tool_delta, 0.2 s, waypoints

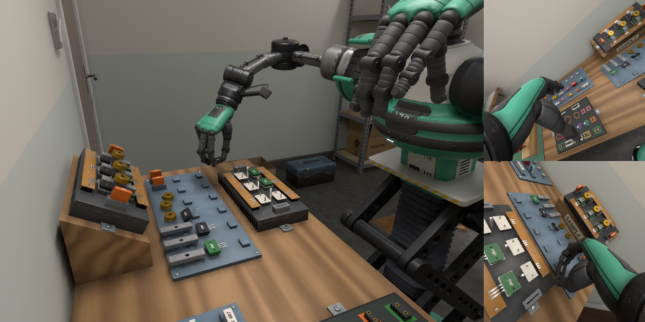R -65 303 763, -1 100 0, -62 0 -78, 32, tips 15 23 124, 24 69 125, 6 70 125, -10 42 56, -22 42 51. L 181 68 356, 0 100 0, 92 0 39, 96, tips 15 12 123, 21 -106 124, 4 -106 125, -13 -107 122, -28 -104 102. Base. Camera 387, 0 38 93, 100 0 0

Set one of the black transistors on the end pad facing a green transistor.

R521489500499502451485t501512498i498493499m500496499r500499501l500500500 L500500500 B500500500
